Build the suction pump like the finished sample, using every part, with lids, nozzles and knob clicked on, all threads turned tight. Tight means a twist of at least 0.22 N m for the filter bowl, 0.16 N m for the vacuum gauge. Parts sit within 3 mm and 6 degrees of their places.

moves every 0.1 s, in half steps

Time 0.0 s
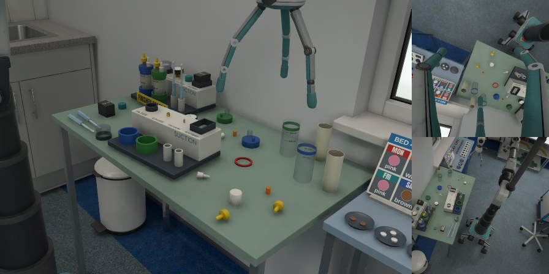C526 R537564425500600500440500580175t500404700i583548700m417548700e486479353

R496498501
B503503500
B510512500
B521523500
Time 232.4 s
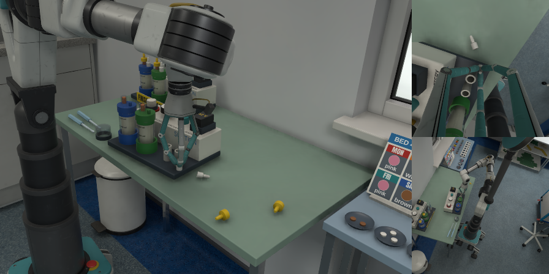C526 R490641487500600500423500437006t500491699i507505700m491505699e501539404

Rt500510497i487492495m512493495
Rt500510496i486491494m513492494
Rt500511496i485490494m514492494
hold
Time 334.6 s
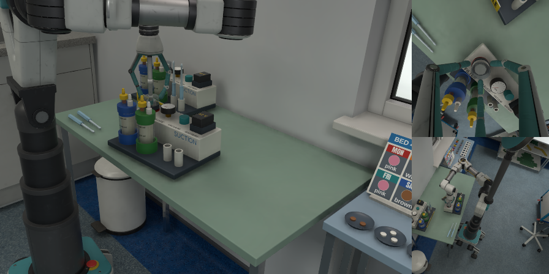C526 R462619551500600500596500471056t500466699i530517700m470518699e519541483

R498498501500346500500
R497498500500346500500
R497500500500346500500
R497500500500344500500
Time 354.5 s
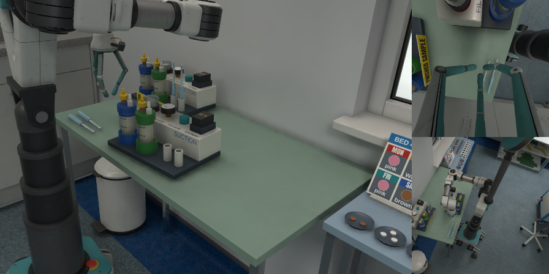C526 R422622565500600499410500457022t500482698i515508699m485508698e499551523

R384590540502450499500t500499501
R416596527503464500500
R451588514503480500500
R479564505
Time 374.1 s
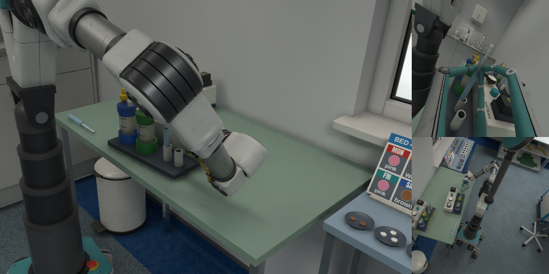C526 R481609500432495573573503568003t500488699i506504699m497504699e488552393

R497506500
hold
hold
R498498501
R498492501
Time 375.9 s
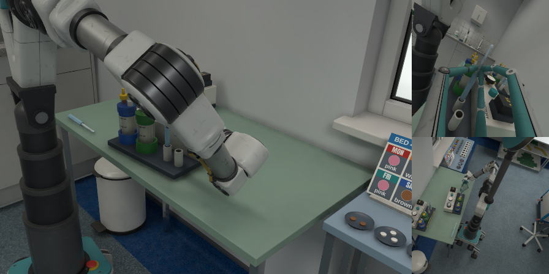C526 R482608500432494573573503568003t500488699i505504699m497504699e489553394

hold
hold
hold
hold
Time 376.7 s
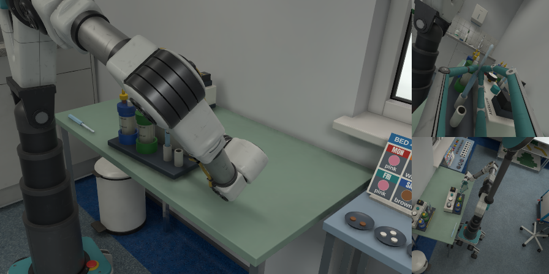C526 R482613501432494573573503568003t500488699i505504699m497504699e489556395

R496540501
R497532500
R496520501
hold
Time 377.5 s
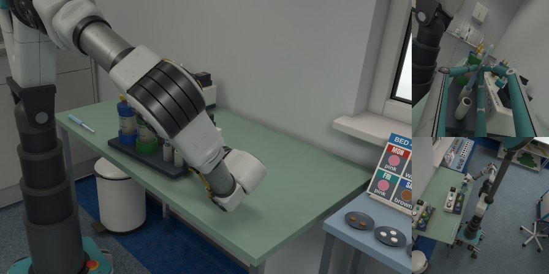C526 R482620501432494573573502568003t500488699i505504699m497504699e490561397

Rt500501500i500500501m500500501
Rt500499500i501500500m499500500
Rt500498500i501501500m499500500
R498498501t500498499i502501499m498500499
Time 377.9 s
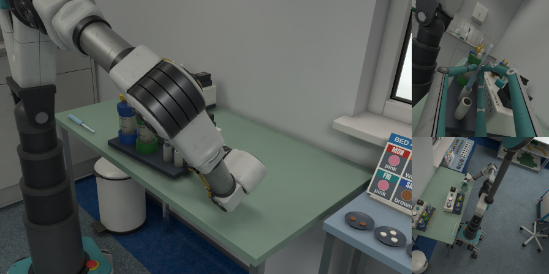C526 R482620501432494573573503568008t500485699i507505699m495505699e490561397

Rt500498500i502501500m498501500
Rt500493500i509504500m488506500
Rm490505500
Rt500497500m492503500
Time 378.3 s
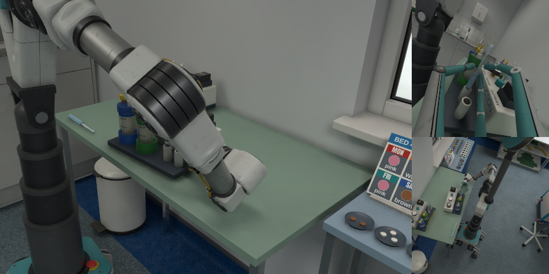C526 R482620501432494573573503568025t500478699i515509699m485510699e490561397

Rt500502500
Rt500502500
hold
hold
R511490485
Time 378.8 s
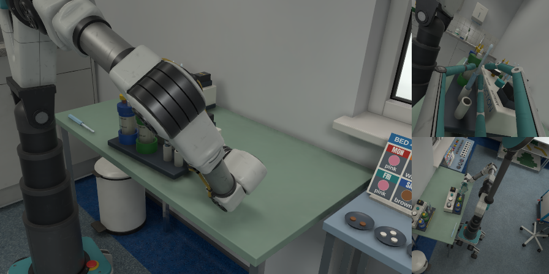C526 R482620501432494573573502568025t500481699i516509699m484510699e490561397

R527478469
R535448459
R535418459
R526406467
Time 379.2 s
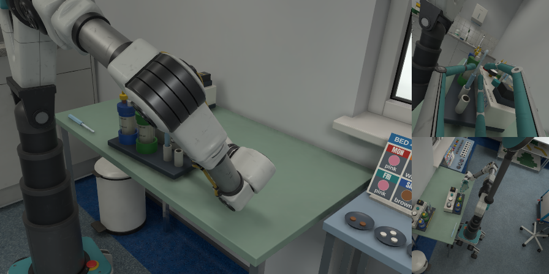C526 R486616496432494573573503568025t500481699i516509699m484510699e489556395

R520412476
R510440486500500500500
hold
hold
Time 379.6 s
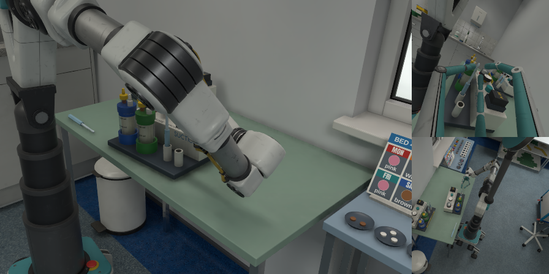C526 R489603492432494573573503568025t500481699i516509699m484510699e488548392

hold
R498496501
hold
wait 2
R492464506
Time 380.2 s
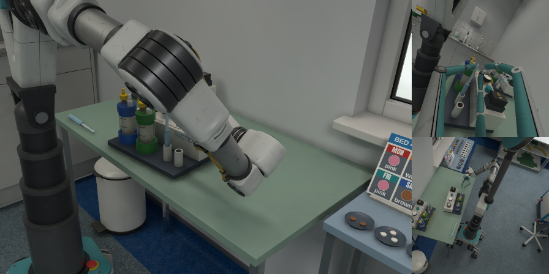C526 R490603492432494573573503568025t500481699i516509699m484510699e488547392

R484430511500500497500
R462404529506500477500
R437400549513500452500
R416424565520498430500
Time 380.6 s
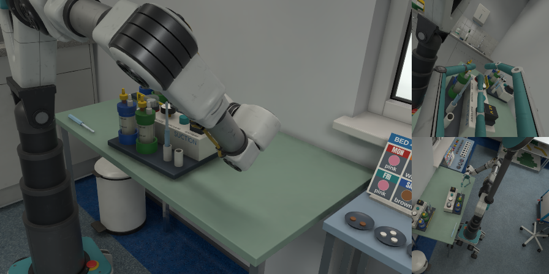C526 R486592496432499573573495568025t500481699i516509699m484510699e486538389

R404452576525494417500
R404478579526490411500
R407494580526484408500
R413500578526480408500
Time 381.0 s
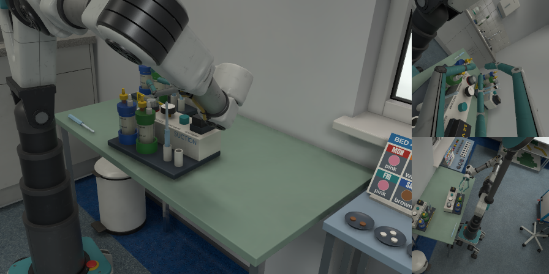C526 R470588509433523571555451568025t500481699i516509699m484510699e483528387

R418504579525476410500
R424504580523470411500
R428504579522466412500
R432502581521460415500
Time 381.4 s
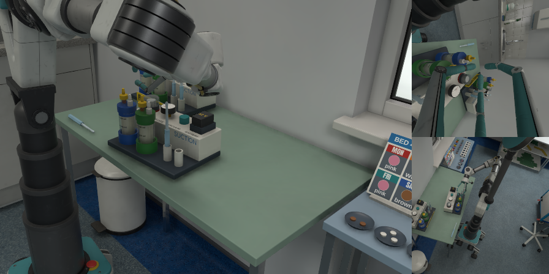C526 R458591521438545565514425565025t500481699i516509699m484510699e485533389

R434504580519456416500e565606565
R436504583518452417500
R438506582516450418500
R436508583513446420500
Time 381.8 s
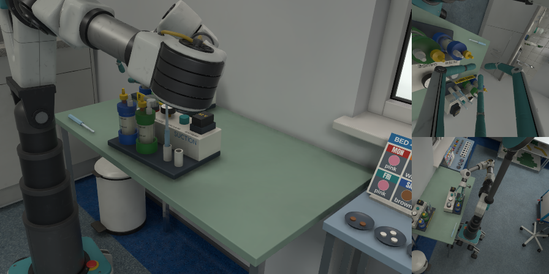C526 R449593532447564555465424554025t500481699i516509699m484510699e497552402

R435508582511442422500
R430508578509438425500
R423506575506434428500e582528755
R415506571504432432500e561498770
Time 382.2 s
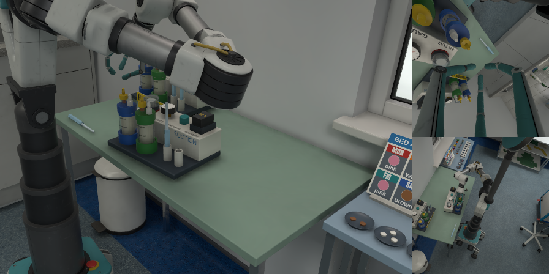C526 R439595543459580543424444532025t500481699i516509699m484510699e513564437

R408508567500428434500
R400510562497426439500
R392512558493422441500
R386516557491420445500
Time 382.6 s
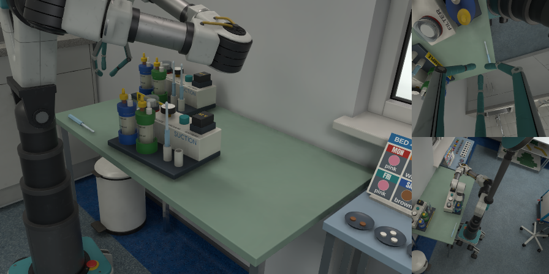C526 R425598552473592527404473497025t500481699i516509699m484510699e516559482

R382526555488418448500
R384544554484418453500
R391564549482416457500
R405590542478418462500
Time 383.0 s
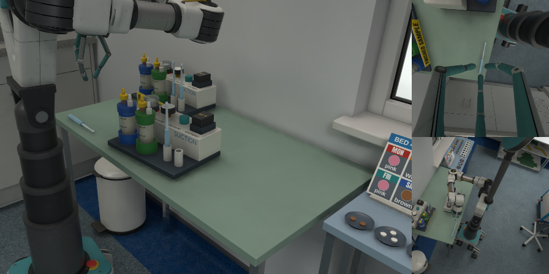C526 R409606560489599510410495456025t500481699i516509699m484510699e501552520

R421616533478424469500
R446642521484446477500
R468656510491468487500
R485646503
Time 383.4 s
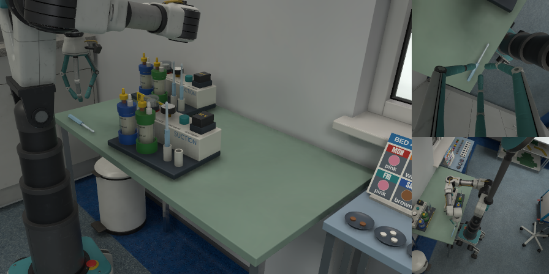C526 R402627562500600500426500433025t500481699i516509699m484510699e487556535

R494622499
R496582498
R499548498
R497522500
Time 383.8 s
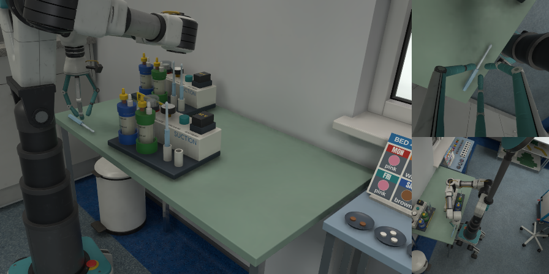C526 R402641562501600500427500432025t500481699i516509699m484510699e485564533

hold
hold
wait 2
R497510500
R497522500
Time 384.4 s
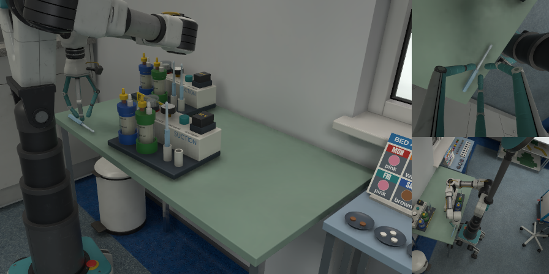C526 R402641562500600500427500432025t500481699i516509699m484510699e485564533

R499532498
R499536498
R499536498
R499534498
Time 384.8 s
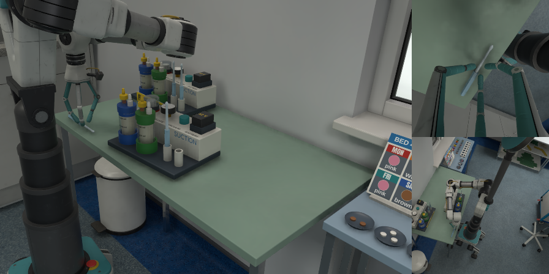C526 R402647562500600500427500432025t500481699i516509699m484510699e485567532

R498524501
hold
hold
hold
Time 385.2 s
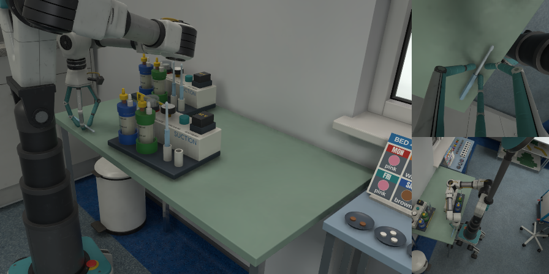C526 R402650562500600500427500432025t500480699i516509699m484510699e484568532

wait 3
R497502500
Rm499500500
Rm499499501
Ri501501500
hold
Rm498500501
R500502500
Rt500502500i498499500m501499500
R500502500500500500500t500504500i497498500m504498500
Rt500504500i497498500
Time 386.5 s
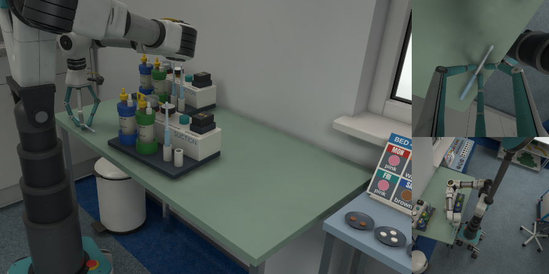C526 R402650562500600500427500432021t500483699i515509699m486508699e485568532

Rt500504500i497498500
Rt500504500i497498500m504498500
Rt500504500i497498500
Rt500504500i497498500m503498500
Rt500499500i497498500m503498500
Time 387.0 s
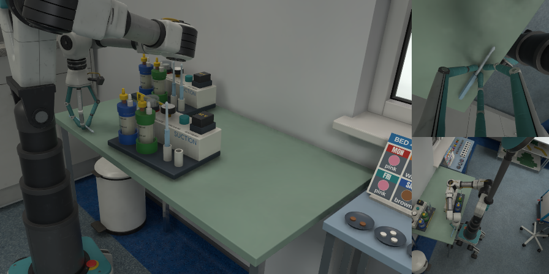C526 R402650562500600500427500432012t500487699i511506699m490506699e485568531

Rt500499500i496498500m499500500
Ri496498500m499500500
Ri496498500
Rt500501500i499499500m501499500
Rt500505498i495496498m507496498
Rt500510497i490494496m512493496
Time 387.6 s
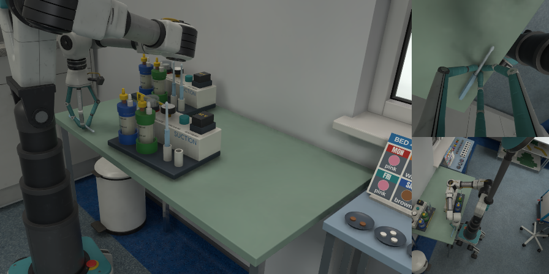C526 R402650562500600500427500432008t500487699i507505699m492505699e485568531

Rt500511496i488492495m512493495
Ri491492495m508493496
Rt500511497i491492496
Rt500510497m507492497
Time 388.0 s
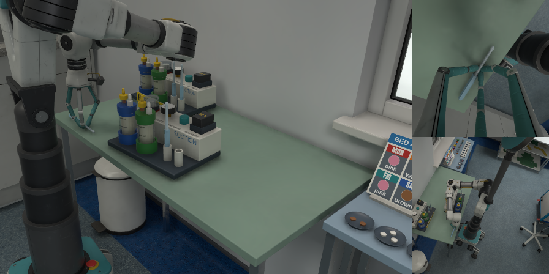C526 R402650562500600500427500432004t500488699i505504698m495505698e485569531

Ri492491496
hold
hold
R497466500
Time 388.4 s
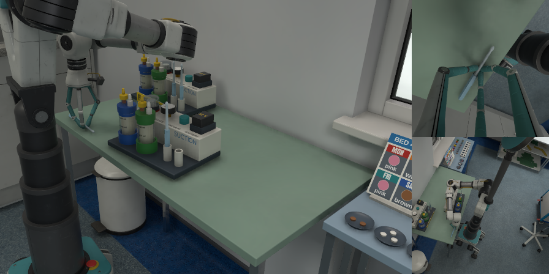C526 R402650562500600500427500432004t500488699i505504698m495504698e485569531

R497428500
R497380502i490493495m510493495
R497350502500502500500
R497330500505514504500
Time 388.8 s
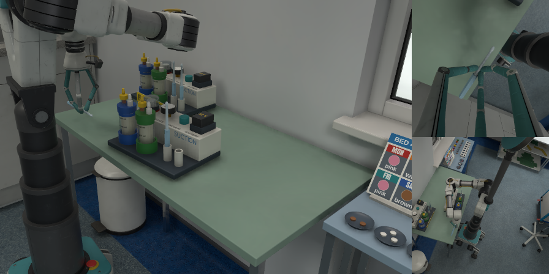C526 R402633562500600500426500432004t500488699i505504698m495504698e486562533

R500326497510528508500
R513332494516548516500
R531346488520566522500
R569378484523578530500
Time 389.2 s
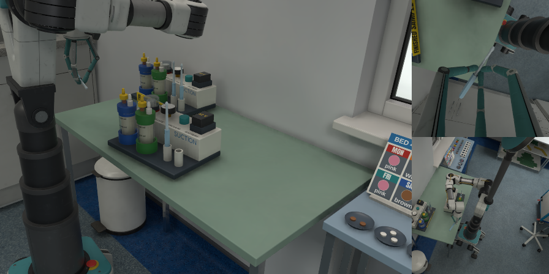C526 R404607562493599510412498453004t500488699i505504698m495504698e491552531

R608410476522584536500
R634442465520584540500
R642462455518584543500e618544252
R636474447516582547500e593552224
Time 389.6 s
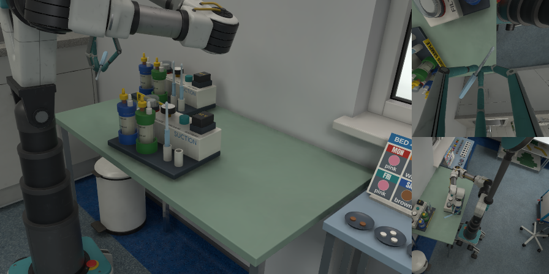C526 R423597558480594527402480495004t500488699i505504698m495504698e510554504

R625480442514580549500
R616484439511578554500
R607484437508576558500
R600486433506574561500
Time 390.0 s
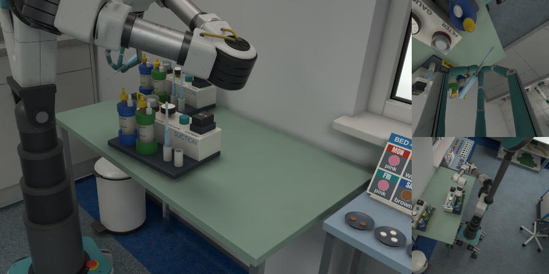C526 R440594550468584544418452531004t500488699i505504698m495504698e517562460

R591484427503572564500
R583486423501568568500
R573484420499564569500
R568486416497560573500
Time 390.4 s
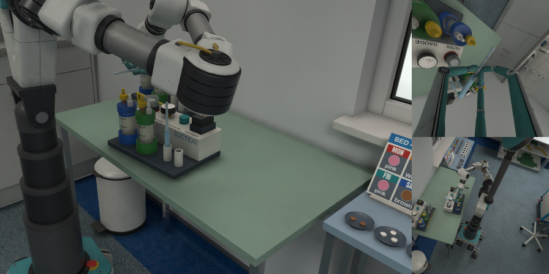C526 R452591538458570558456429554004t500488699i505504698m495504698e506559417

R564484414497558576500
R563486412493556578500
R565488411493552581500e387312386
R568488412489550583500e403342427
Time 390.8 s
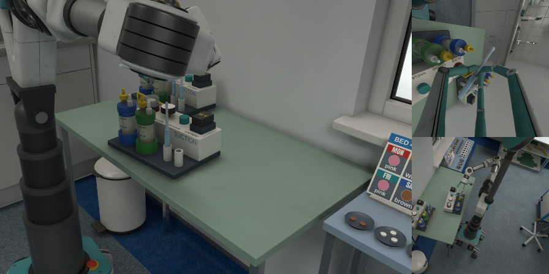C526 R461588524449553568505423563004t500488699i505504698m495504698e487535390

R572488411489546586500
R574486410488542588500
R573484408488536588500
R577482407488530591500
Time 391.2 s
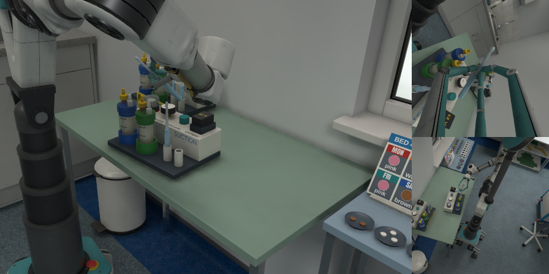C526 R472585511445533577551441562004t500488699i505504698m495504698e477519384

R583484408488526591500
R590494408486520592500
R590512413486514592500
R571560431488508581500
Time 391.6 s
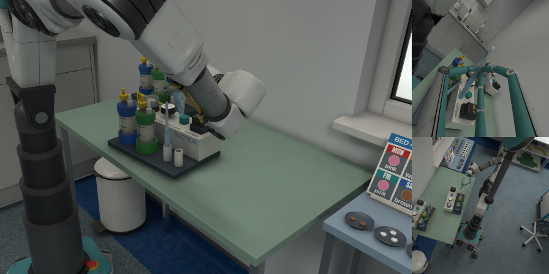C526 R486584497443511581579478558004t500488699i505504698m495504698e477519384

R547604455490504566500
R520624476494502543500
R504614492
R496580498
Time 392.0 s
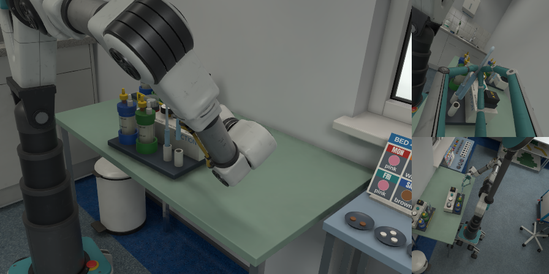C526 R490600493443499582582499557004t500488699i505504698m495504698e484535388

R494548502
hold
hold
hold
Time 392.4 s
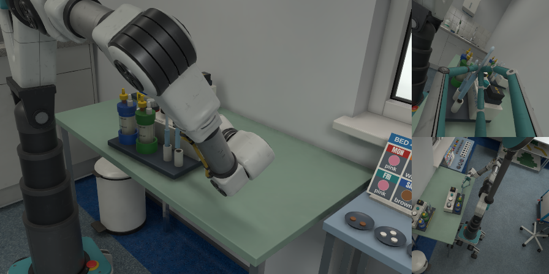C526 R490605493443499582582500557004t500488699i505504698m495504698e486539389

R498498501499500498500
hold
hold
hold
hold
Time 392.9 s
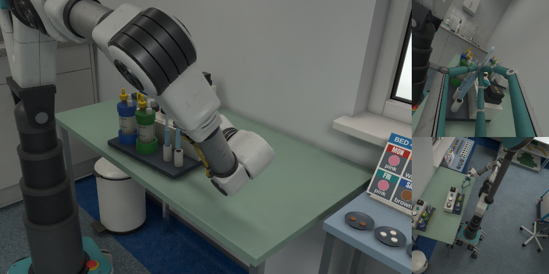C526 R490605493443500582582500557004t500488699i505504698m495504698e486539389

R496496501
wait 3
R497502502
R497508502502500499500
R497514502503500498500
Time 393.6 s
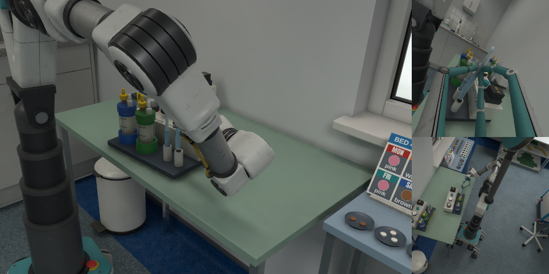C526 R490605493443500582582499557004t500488699i505504698m495504698e486540389

R497514502
R498512501
R498510501
R497508500
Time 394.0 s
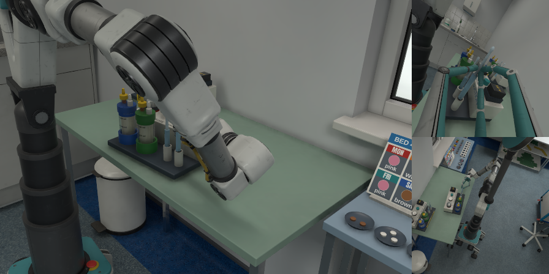C526 R490608493443499582582498557004t500488699i505504698m495504698e486542390

R496508501
hold
hold
hold
hold
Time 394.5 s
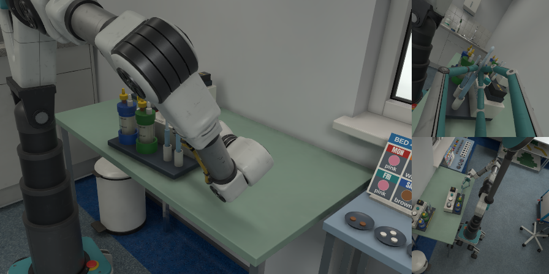C526 R490609493443499582582498557004t500488699i505504698m495504698e486543390

R498500501
R498514501
R498528501
R497542500
R497546500
